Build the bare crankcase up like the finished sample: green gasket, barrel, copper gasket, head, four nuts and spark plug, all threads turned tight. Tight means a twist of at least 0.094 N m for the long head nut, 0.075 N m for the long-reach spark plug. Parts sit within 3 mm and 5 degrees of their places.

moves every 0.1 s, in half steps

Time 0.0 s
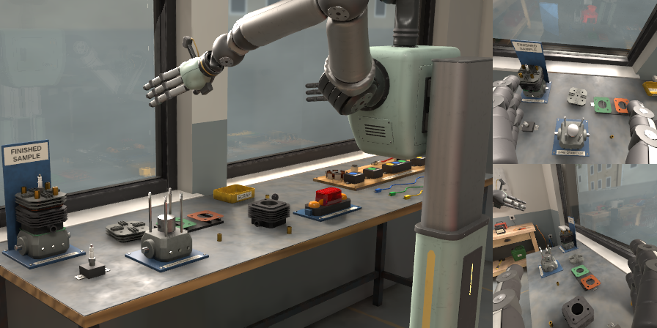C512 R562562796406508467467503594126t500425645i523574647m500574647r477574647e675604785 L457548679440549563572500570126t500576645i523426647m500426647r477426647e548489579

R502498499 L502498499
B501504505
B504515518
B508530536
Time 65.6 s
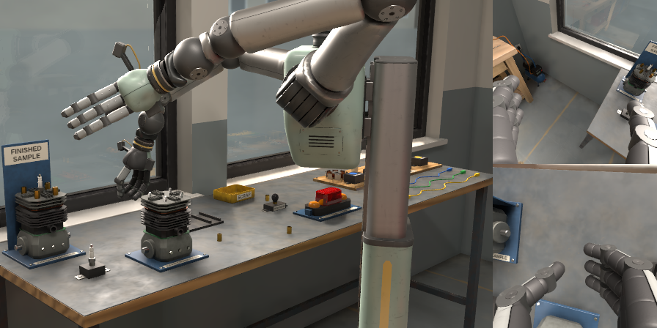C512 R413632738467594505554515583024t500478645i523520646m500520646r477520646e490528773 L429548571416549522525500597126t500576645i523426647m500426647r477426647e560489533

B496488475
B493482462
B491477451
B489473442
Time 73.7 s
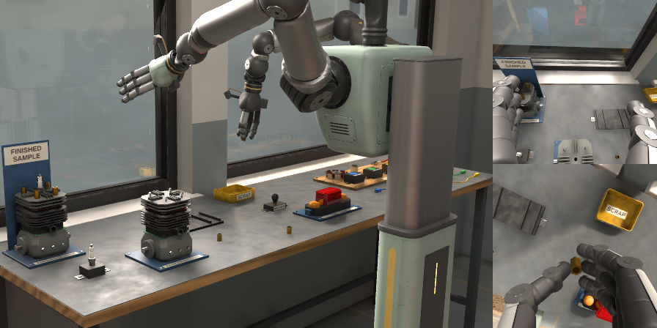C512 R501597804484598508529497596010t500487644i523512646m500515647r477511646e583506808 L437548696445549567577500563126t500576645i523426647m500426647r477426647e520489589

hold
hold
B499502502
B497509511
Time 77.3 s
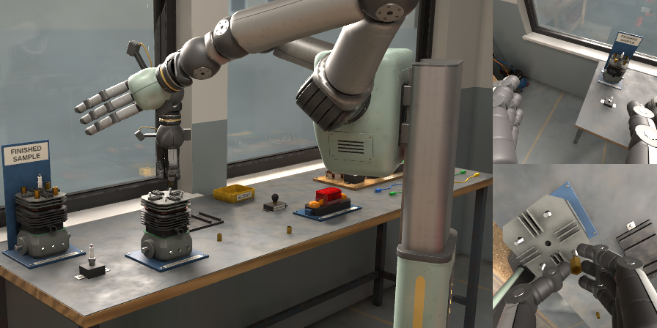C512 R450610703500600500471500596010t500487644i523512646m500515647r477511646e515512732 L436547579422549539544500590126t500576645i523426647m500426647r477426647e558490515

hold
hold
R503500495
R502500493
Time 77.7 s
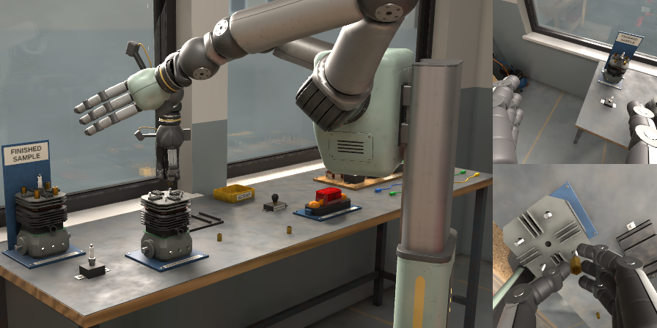C512 R449610703500600500471500596010t500487644i523512646m500515647r477511646e515512732 L436547579422549539544500590126t500576645i523426647m500426647r477426647e558490515

hold
hold
hold
R502508499
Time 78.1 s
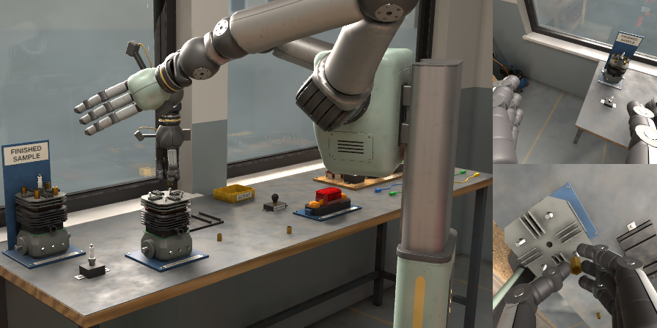C512 R449610703500600500471500596010t500487644i523512646m500514647r477511646e515513732 L436547579422549539544500590126t500576645i523426647m500426647r477426647e558490515

R502516499
R502514499
R503508498500504500500
R503504498500516500500
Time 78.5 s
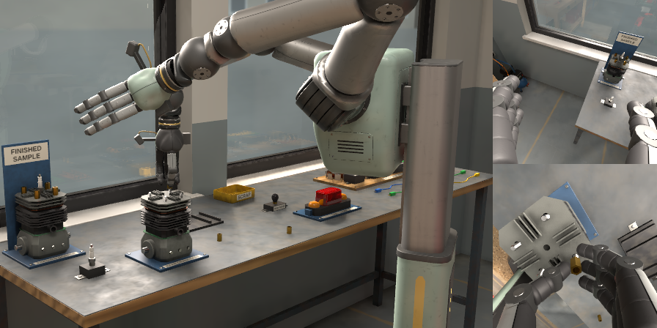C512 R449613703500600500474500596010t500487644i523512646m500515647r477511646e514514732 L436547579422549539544500590126t500576645i523426647m500426647r477426647e558490515

R503504498500530500500
R502504496500536500500
R502506496500536500500
R502506496500538500500
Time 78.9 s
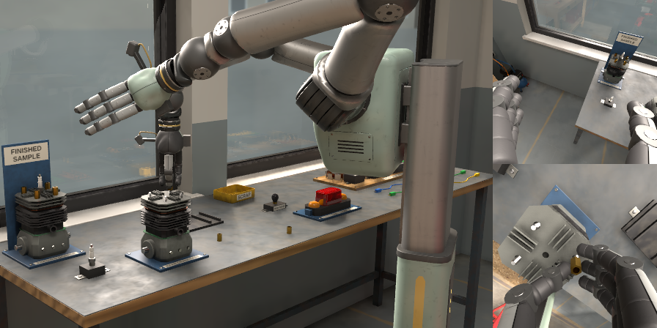C512 R449614703500600500499500600010t500487644i523512646m500515647r477511646e514517733 L436547579422549539544500590126t500576645i523426647m500426647r477426647e558490515

R502506496500538500500
R500506497500536500500
R502506496500534500500t500501500m500496499
R502504496500522500500
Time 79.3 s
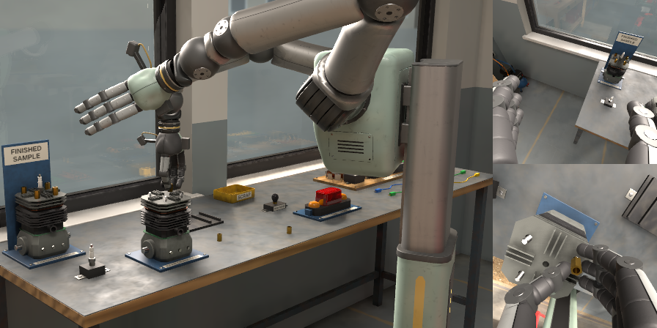C512 R449615703500600500525500597010t500487644i523512646m500515647r477511646e513519733 L436547579422549539544500590126t500576645i523426647m500426647r477426647e558490515

hold
hold
R502500496501544502500t500503499m500495498r500499500e496504495
R505500496500588500500t500506498i500498499m500494498r500497499e498504497
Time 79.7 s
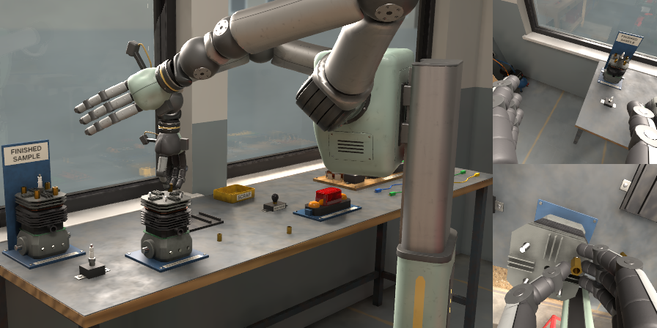C512 R449615703500600500547500588010t500487645i523512646m500514646r477510646e513519733 L436547579422549539544500590126t500576645i523426647m500426647r477426647e558490515

R505500496498604501500t500507497m500493497r500496499e498502497
R505500496498606501500i500497498e498502497
R505498496500606500500m500492498e496506495
R505498496500608500500t500506498i500498500e496506495
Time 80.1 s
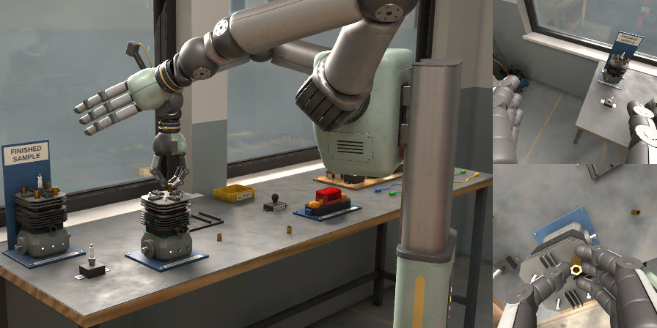C512 R449615703499600500596500528009t500488644i523509645m500514646r477507645e513519733 L436548579422549539544500590126t500576645i523426647m500426647r477426647e558490515

R506498495500608500500i500499500
R505498493498606501500e496508498
R503500495498606501500t500508497e496504495
R503498495500604500500e495506494
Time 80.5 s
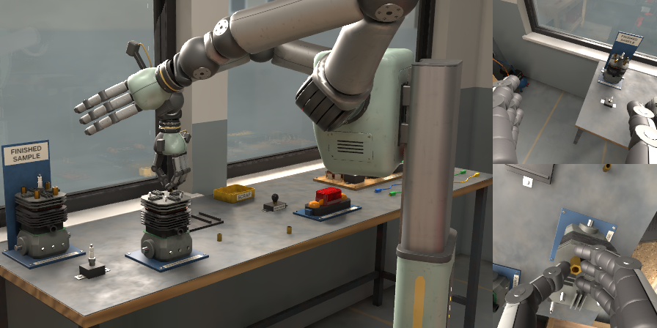C512 R449615703499600500587501451009t500487645i523508645m500513647r477507645e513519734 L436547579422549539544500590126t500576645i523426647m500426647r477426647e558490515

R502498493499606498500r500499500e497502493
R502498493498606501500e496504495
R502498493498606501500e496504495
R502500493498606501500
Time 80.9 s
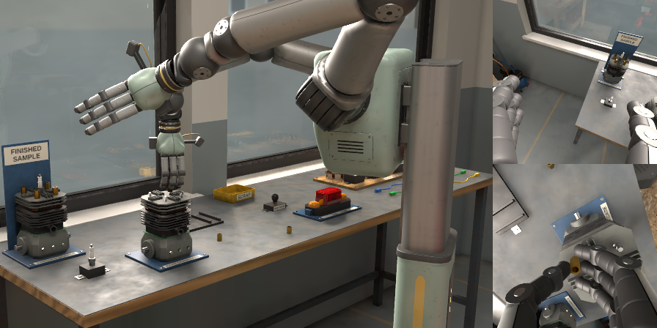C512 R449615703500600500527500404009t500487645i523508645m500513647r477506645e513519733 L436547579422549539544500590126t500576645i523426647m500426647r477426647e558490515

R501498492500606500500e495508494
R499498493498608501500e495506494
R499498493498608501500e495504494
R499500493498606501500e496504495
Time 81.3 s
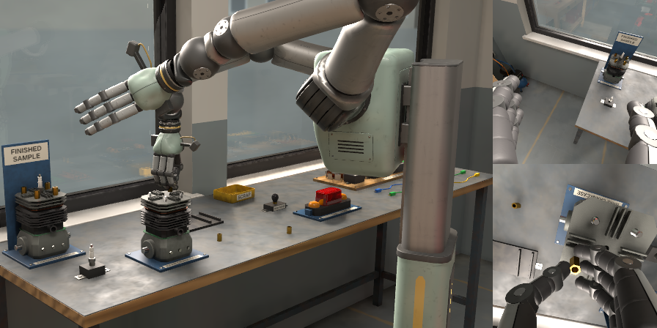C512 R449615703500600500449500414009t500486645i523508645m500513647r477506645e513519733 L436547579422549539544500590126t500576645i523426647m500426647r477426647e558490515

R499498493498606501500e495506494
R498498494498604501500e496506495
R499500496498608501500e496512498
R499500496498608501500t500507497m500496498e495508497
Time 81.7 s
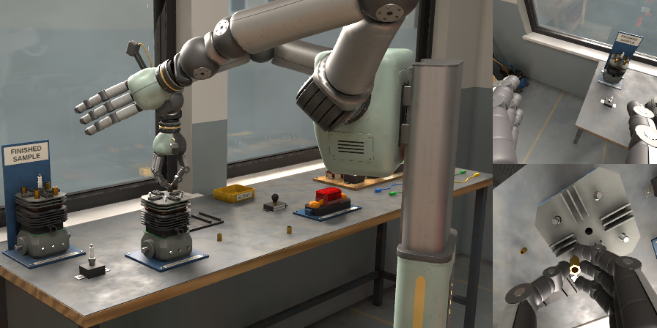C512 R449615703500600500403500476009t500486645i523508645m500513647r477506645e513519733 L436547579422549539544500590126t500576645i523426647m500426647r477426647e558490515

R499498496498608501500t500502499m500499499
R499498496500592500500t500499500m500501500e494520499
R498500497500518500500i500501500r500501500
R499500496501436502500t500499500i500502500m500501500r500502500
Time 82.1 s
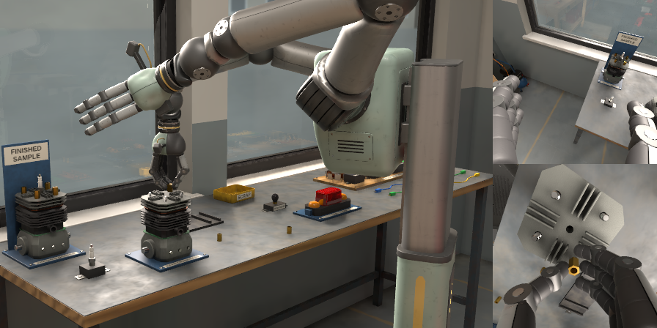C512 R449615703500600500401500510012t500484646i523508645m500514646r477506645e513521733 L436548579422549539544500590126t500576645i523426647m500426647r477426647e558489515

R502500496501396502500m500502500e499478486
R503500498502388499500t500498499i500504500m500504500r500504500
R502498499502386499500t500497499i500504500m500504500r500505500
R500500497500388500500t500497499r500504500
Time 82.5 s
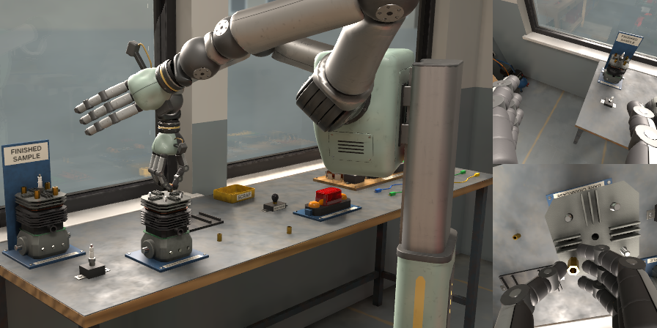C512 R449615703500600500425500434018t500481645i523512645m500517647r477510645e513515731 L436547579422549539544500590126t500576645i523426647m500426647r477426647e558490515

R503500498500390500500t500497499m500501500e499478483
R503500498502386499500t500499500r500502500
R505498496502388499500i500503501r500504501e497496490
R505498496500390500500t500501500r500505501e497508500
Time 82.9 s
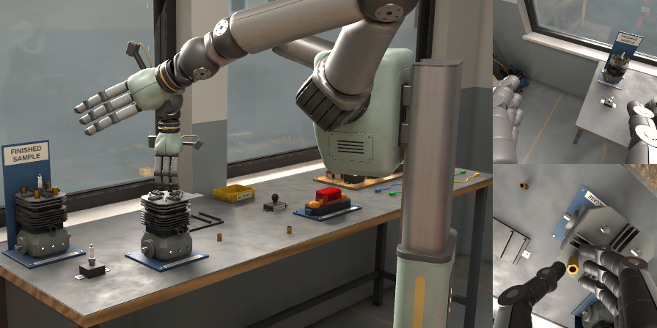C512 R449615703500600500500500400020t500480645i523514645m500518647r477514645e514510728 L436548579422549539544500590126t500576645i523426647m500426647r477426647e558490515

R504500499500390500500i500503501e498510504
R502500499500390500500t500501500i500502501r500503501e496506498
R503502498500388500500i500502501e495506497
R502500496503390500500e496510498
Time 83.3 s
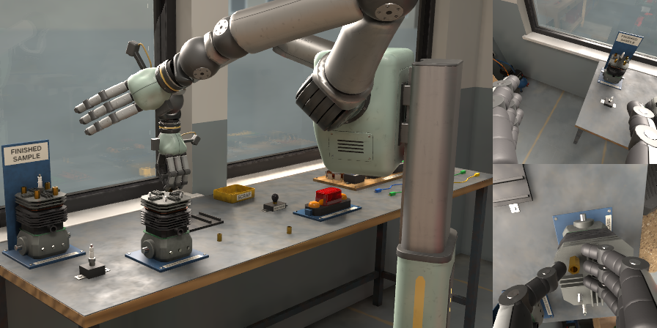C512 R449615703500600500574500432020t500480645i523517646m500518647r477517646e514510729 L436547579422549539544500590126t500576645i523426647m500426647r477426647e558489515

R503500498503388500500e496510498
R503500498502390499500e496510498
R502498499500388500500e496508498
R502500499500388500500e496508498
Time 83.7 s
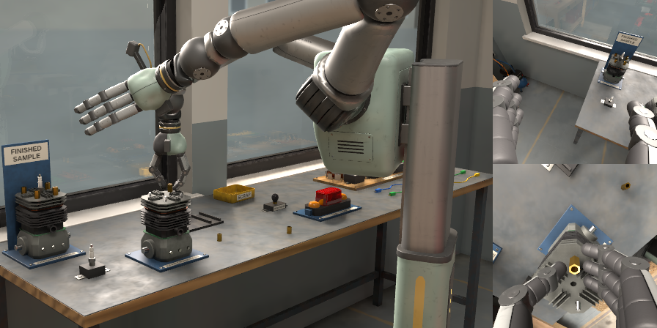C512 R449615703500600500600500509019t500481645i523517646m500518647r477517646e514510729 L436547579422549539544500590126t500576645i523426647m500426647r477426647e558490515

R503500498502386499500e496506495
R502500496502388499500e495506494
R500498497500388500500e494512499
R502500499500388500500e496512501
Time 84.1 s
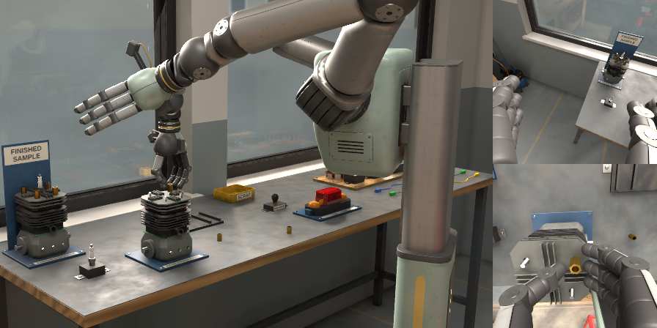C512 R449615703500600500560500580019t500481645i523517646m500518647r477517646e514510729 L436547579422549539544500590126t500576645i523426647m500426647r477426647e558490515

R502502499500386500500e496508498
R500498497501388502500t500501500i500499500m500498500r500499500e495506497
R500498497503388500500t500504500i500495500m500495500r500496500
R503500498502396499500
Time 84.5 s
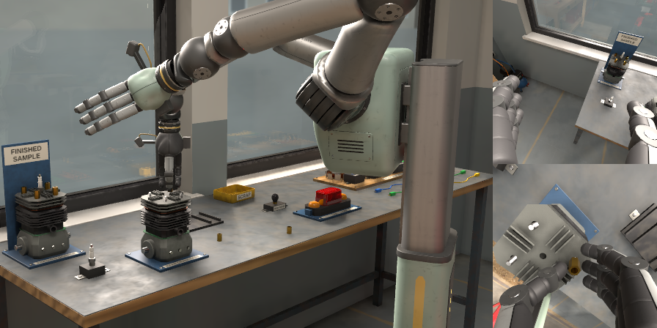C512 R449615703500600500482500598015t500482645i523515647m500515647r477515646e514509728 L436547579422549539544500590126t500576645i523426647m500426647r477426647e558489515

R503500498500434500500t500504500i500495500m500495500r500496500
R503500498500478500500t500504500i500496500m500496500r500496500
Rt500504500m500499500r500496500
Rt500502499i500499500m500498499r500500499
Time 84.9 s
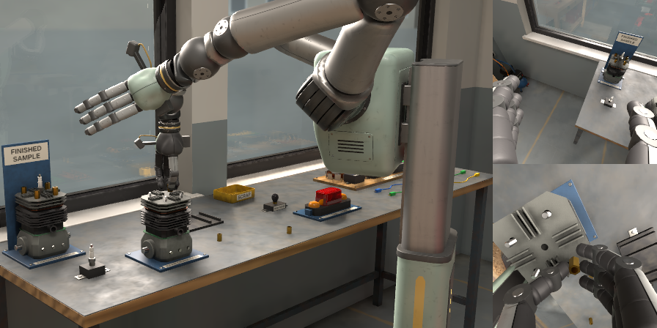C512 R449615703500600500463500593011t500485645i523511647m500513647r477511646e514507726 L436547579422549539544500590126t500576645i523426647m500426647r477426647e558489515

R502500496t500505498i500499499m500497498r500499499
Rt500508496i500497498m500495498r500499499
R502500499500524500500
R502498499500566500500m500494498r500498499
R502498499500596500500
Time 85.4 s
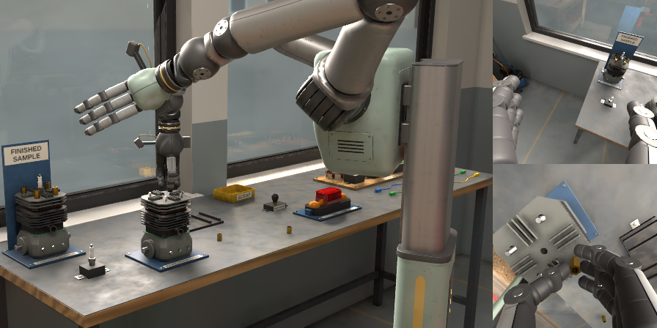C512 R449615703500600500485500599009t500486644i523508645m500513647r477510645e514509727 L436547579422549539544500590126t500576645i523426647m500426647r477426647e558489515

R503498498500608503500i500499500
R503498498500608503500r500499500
R503498498500608500500t500507498m500493498
R503498498500606500500
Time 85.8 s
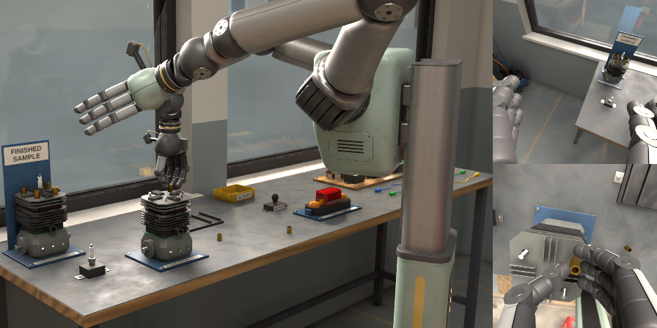C512 R449615703499600500560500580009t500486644i523507645m500513647r477509645e514515732 L436547579422549539544500590126t500576645i523426647m500426647r477426647e558489515

R505500496500610500500
R505500496498610501500e494528505
R503500495498606501500i500499500r500499500e496512498
R503500495500608500500m500492497e496508495
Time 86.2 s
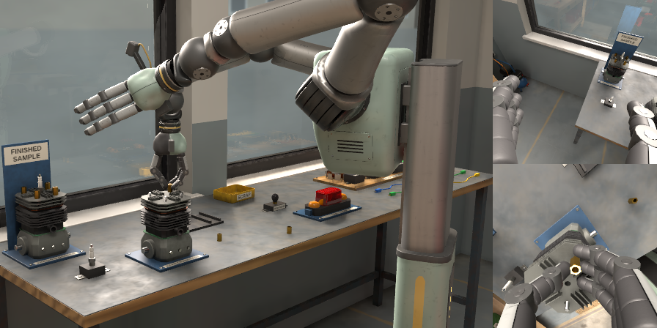C512 R449615703499600500599501511009t500487644i523507645m500513647r477509645e514519734 L436548579422549539544500590126t500576645i523426647m500426647r477426647e558490515

R503498495500606500500e496508495
R503500495498608501500e496504495
R502500493498608501500t500508497
R502498493498610501500e493510495
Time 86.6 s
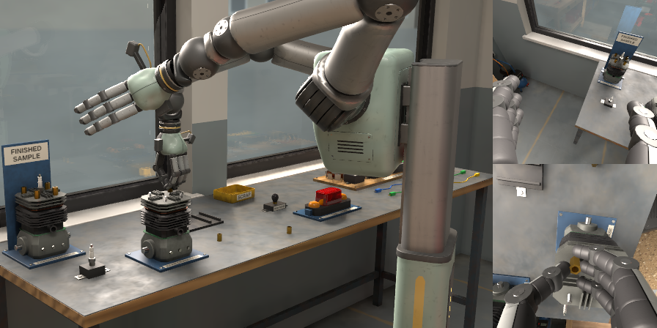C512 R449615703499600500577501436009t500486645i523506645m500513647r477508645e513519734 L436547579422549539544500590126t500576645i523426647m500426647r477426647e558490515

R502500493498610501500e494504492
R502500493500606500500e495502491
R501498494498608501500e494506492
R499500493498608501500e495512497
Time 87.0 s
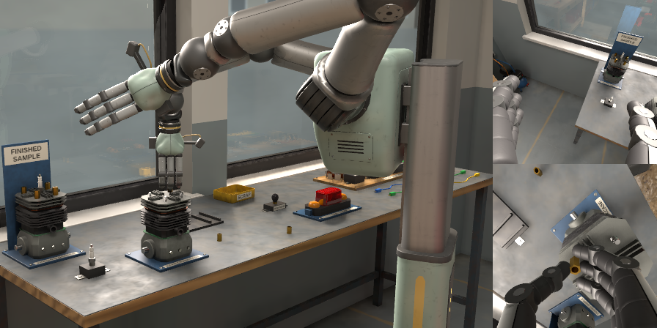C512 R449615703500600500506500400009t500486645i523506645m500513647r477508645e513519733 L436548579422549539544500590126t500576645i523426647m500426647r477426647e558490515

R499500493498608501500e496506495
R499498496498606501500m500493498e496506495
R499498496498608501500e496506495
R499500496498608501500e495510497
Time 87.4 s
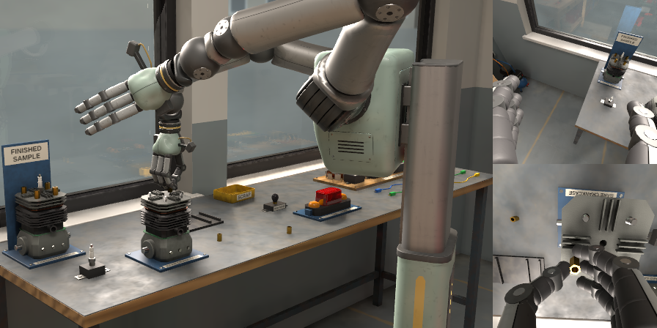C512 R449616703500600500432500427009t500486645i523506645m500513647r477508645e513519733 L436547579422549539544500590126t500576645i523426647m500426647r477426647e558490515

R499500496498606501500e495510497
R499500496498610501500t500504499m500496499e496504495
R498500497498608501500t500501500m500501500e496506495
R499500496500558500500t500499500i500501500r500501500
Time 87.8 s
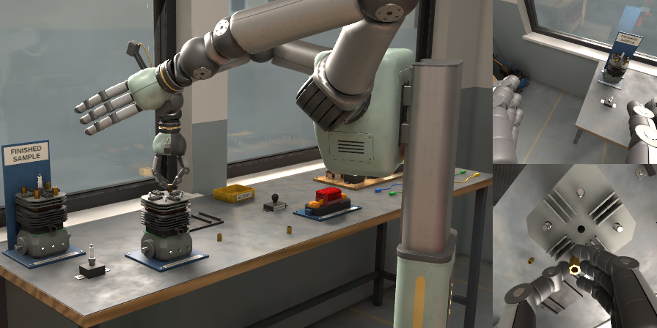C512 R449616703500600500400500498010t500485645i523506645m500513647r477508645e513519733 L436547579422549539544500590126t500576645i523426647m500426647r477426647e558490515

R499500496500472500500m500501500
R499500496501410502500t500499499i500502500m500501500r500502500
R502500499501390502500t500499499i500502500m500502500r500502500
R503500498502388499500t500497499i500505500m500504500r500505500
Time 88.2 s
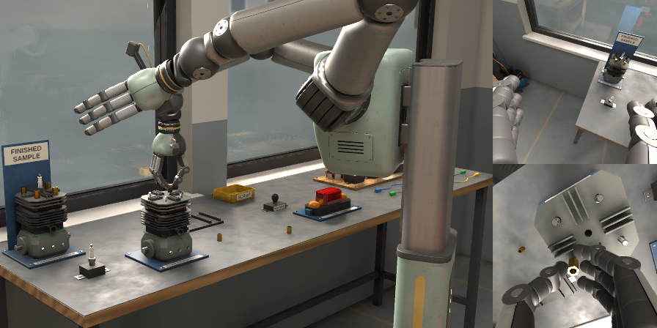C512 R449616703499600500412500453014t500483645i523508645m500514647r477509645e513517732 L436547579422549539544500590126t500576645i523426647m500426647r477426647e558490515

R502498496502388499500i500504500r500504500
R502498496500388500500t500498499
R503500498500390500500t500499500
R504500499502388499500i500504501r500502501
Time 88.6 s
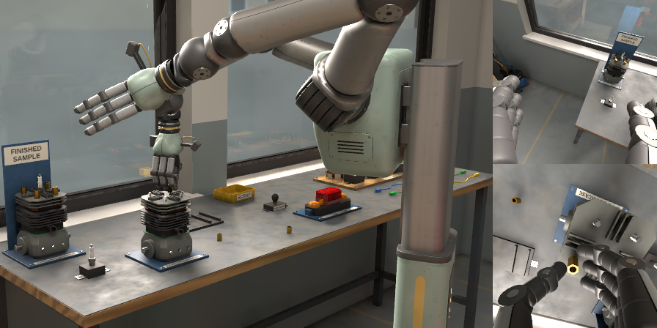C512 R449616703500600500475500403019t500481644i523512645m500517647r477513645e514512729 L436548579422549539544500590126t500576645i523426647m500426647r477426647e558490515

R503500498502388499500t500500501i500505501r500503501e497496490
R503498498500388500500r500503501e496506498
R504500499500390500500i500503501r500503501e497510502
R503500498501388502500i500502501e497508500
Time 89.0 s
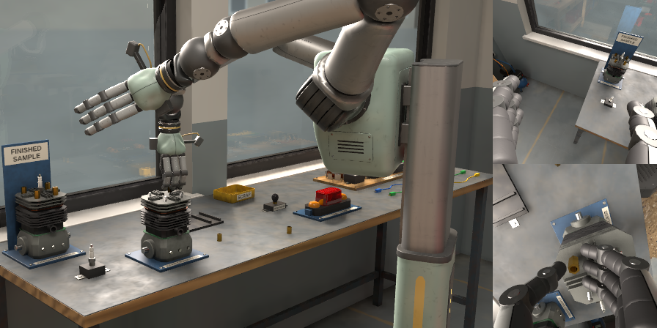C512 R449615703500600500555500417020t500480645i523516646m500518647r477516646e514510729 L436547579422549539544500590126t500576645i523426647m500426647r477426647e558490515

R503500498503388500500e496510498
R503500498502388499500e494512499
R502500496502388499500e494512499
R502500499500388500500
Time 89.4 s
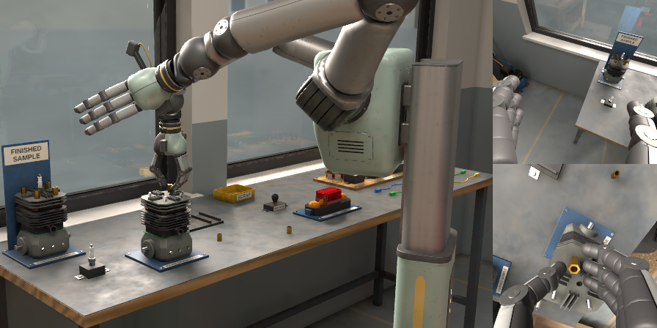C512 R449615703500600500599500486020t500480645i523517646m500518647r477517646e514510729 L436547579422549539544500590126t500576645i523426647m500426647r477426647e558489515

R502500499500390500500e498504497
R502498499502388499500e496510498
R503502498502390499500e495510497
R502500496500388500500e496508498
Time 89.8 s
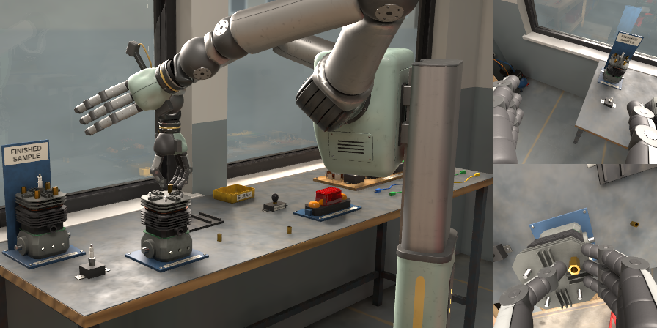C512 R449616703500600500577500564020t500480645i523517646m500518647r477517646e514510728 L436547579422549539544500590126t500576645i523426647m500426647r477426647e558490515

R500500497500390500500e496512501
R502500499503388500500e494512499
R502500499503388500500e496506495
R502498496500386500500t500504499i500497500m500495499r500497500
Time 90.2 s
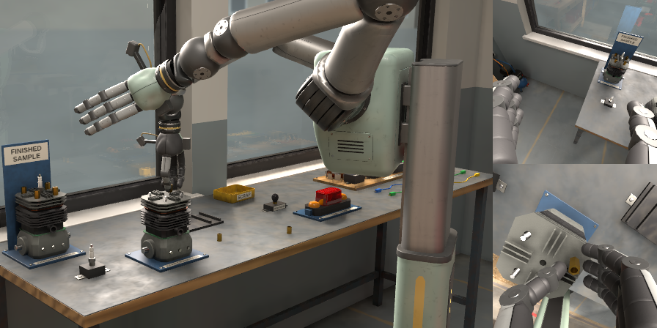C512 R449616704499600500505500600020t500480645i523517646m500518647r477517646e514510729 L436548579422549539544500590126t500576645i523426647m500426647r477426647e558490515

R502498496500390500500t500506499i500495500m500494499r500496500
R500500497500414500500m500494499
R500500497502458499500t500505500i500495500m500495500r500496500
Rt500500501i500500499m500499500r500501500
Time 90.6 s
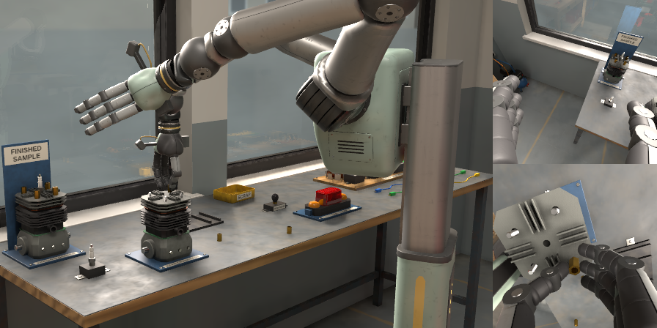C512 R449616703500600500447500585011t500485645i523512646m500513647r477513646e514506725 L436547579422549539544500590126t500576645i523426647m500426647r477426647e558490515

R502500499500500500500t500503499i500499499m500498499r500499500
Rt500506497i500498499m500497498r500498499
R503500498500526500500t500508496i500497499m500496498r500497499
R503498498500570500500
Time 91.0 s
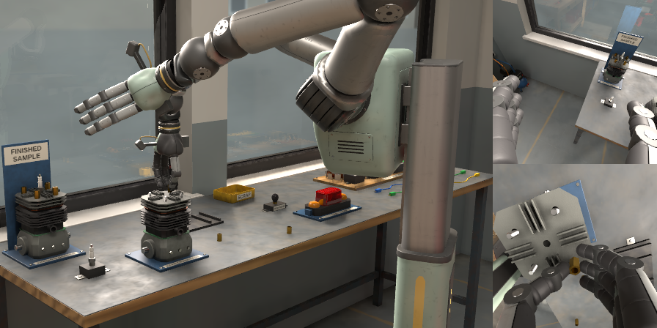C512 R449616703500600500453500589010t500486644i523510645m500513646r477512646e514507726 L436547579422549539544500590126t500576645i523426647m500426647r477426647e558490515

R502498499498600501500t500508497i500498499m500494498r500497499
R503498500500610503500i500498500
R504498499500612500500
R503498498500610500500
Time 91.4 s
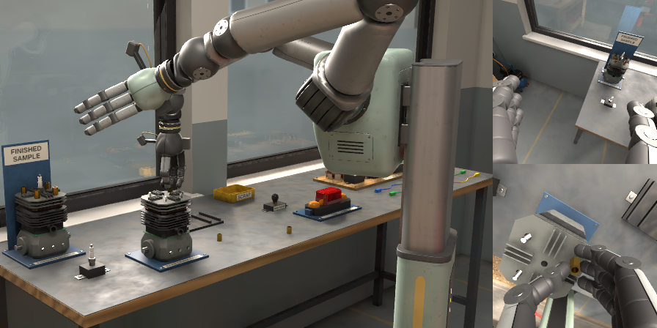C512 R449616703499600500530500595009t500486644i523508645m500513646r477509645e514513731 L436547579422549539544500590126t500576645i523426647m500426647r477426647e558490515

R503498498500610500500
R505498496500612500500
R505498496500610500500m500493498
R505498496500610500500e496518501
